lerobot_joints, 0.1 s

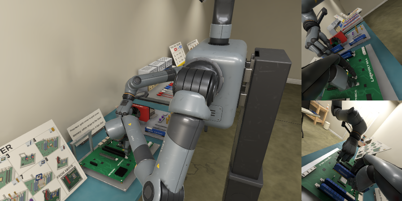R joints 31 51 -48 107 93 -56 -49, 470 -67 110, -7 17 -98, 1 99 17, 0, tips 17 39 122, 24 57 125, 6 56 124, -14 43 56. L joints 1 33 -40 120 42 -65 -27, 397 50 53, -1 0 -100, -30 95 0, 0, tips 16 -36 124, 24 -57 125, 6 -44 75, -13 -40 67. Torso joints 781. Base. Camera -33 741 702, 37 -83 -43, -91 -41 0
{"right_j1.pos": 31.2, "right_j2.pos": 51.4, "right_j3.pos": -48.0, "right_j4.pos": 107.4, "right_j5.pos": 93.4, "right_j6.pos": -56.0, "right_j7.pos": -49.1, "right_grip.pos": 0, "right_thumb_x.pos": 16.7, "right_thumb_y.pos": 39.5, "right_thumb_z.pos": 121.8, "right_index_x.pos": 24.3, "right_index_y.pos": 56.6, "right_index_z.pos": 125.0, "right_middle_x.pos": 5.6, "right_middle_y.pos": 55.9, "right_middle_z.pos": 124.3, "right_ring_x.pos": -13.6, "right_ring_y.pos": 43.2, "right_ring_z.pos": 56.4, "left_j1.pos": 1.5, "left_j2.pos": 32.8, "left_j3.pos": -39.5, "left_j4.pos": 120.1, "left_j5.pos": 42.0, "left_j6.pos": -64.8, "left_j7.pos": -26.7, "left_grip.pos": 0, "left_thumb_x.pos": 16.3, "left_thumb_y.pos": -36.1, "left_thumb_z.pos": 123.8, "left_index_x.pos": 24.3, "left_index_y.pos": -56.5, "left_index_z.pos": 125.1, "left_middle_x.pos": 5.6, "left_middle_y.pos": -43.9, "left_middle_z.pos": 75.4, "left_ring_x.pos": -13.1, "left_ring_y.pos": -40.2, "left_ring_z.pos": 67.0, "t1.pos": 781.0, "forward.pos": 0.0, "left.pos": 0.0, "turn_left.pos": 0.0}

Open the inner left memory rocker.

{"right_j1.pos": 31.2, "right_j2.pos": 51.4, "right_j3.pos": -48.0, "right_j4.pos": 107.4, "right_j5.pos": 93.5, "right_j6.pos": -56.0, "right_j7.pos": -49.1, "right_grip.pos": 0, "right_thumb_x.pos": 19.9, "right_thumb_y.pos": 60.8, "right_thumb_z.pos": 112.6, "right_index_x.pos": 23.3, "right_index_y.pos": 42.5, "right_index_z.pos": 119.1, "right_middle_x.pos": 5.6, "right_middle_y.pos": 45.0, "right_middle_z.pos": 118.7, "right_ring_x.pos": -13.5, "right_ring_y.pos": 43.2, "right_ring_z.pos": 56.4, "left_j1.pos": 1.3, "left_j2.pos": 32.4, "left_j3.pos": -40.1, "left_j4.pos": 118.4, "left_j5.pos": 41.9, "left_j6.pos": -63.3, "left_j7.pos": -27.6, "left_grip.pos": 0, "left_thumb_x.pos": 16.4, "left_thumb_y.pos": -36.0, "left_thumb_z.pos": 123.8, "left_index_x.pos": 24.4, "left_index_y.pos": -56.9, "left_index_z.pos": 125.7, "left_middle_x.pos": 5.6, "left_middle_y.pos": -43.9, "left_middle_z.pos": 75.7, "left_ring_x.pos": -13.1, "left_ring_y.pos": -40.0, "left_ring_z.pos": 67.4, "t1.pos": 781.0, "forward.pos": 0.0, "left.pos": 0.0, "turn_left.pos": 0.0}
